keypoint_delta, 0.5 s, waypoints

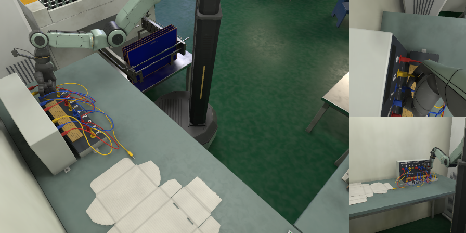R -615 850 805, 12 50 -86, -22 86 46, 0, tips 22 43 129, 24 69 132, 8 54 76, -13 52 67. Base. Camera 1761, 0 78 63, 100 0 0

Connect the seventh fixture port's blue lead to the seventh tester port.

R495500495500500501500500501t505529481i507470477m500500500r500500500 B500500500
